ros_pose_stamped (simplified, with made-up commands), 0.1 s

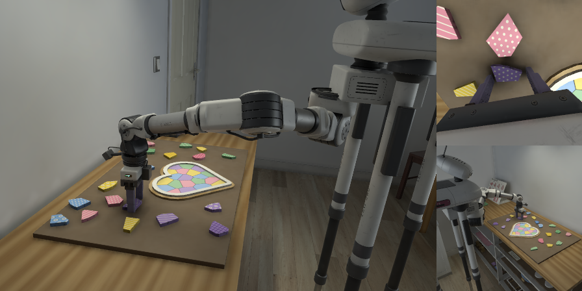R 776 185 850, -1 1 -100, 11 -99 -1, 69. Base. Camera 440 975 1332, 12 -94 -33, -99 -16 7
pose: {position: {x: 0.7761, y: 0.1852, z: 0.8498}, orientation: {x: -0.999, y: -0.054, z: 0.004, w: 0.006}}
gripper: {position: 0.0694}
base: {forward: 0.0000, left: 0.0000, turn_left: 0.000}

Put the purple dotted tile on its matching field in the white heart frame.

pose: {position: {x: 0.7761, y: 0.1855, z: 0.8499}, orientation: {x: -0.999, y: -0.054, z: 0.003, w: 0.006}}
gripper: {position: 0.0504}
base: {forward: -0.0001, left: 0.0000, turn_left: 0.000}
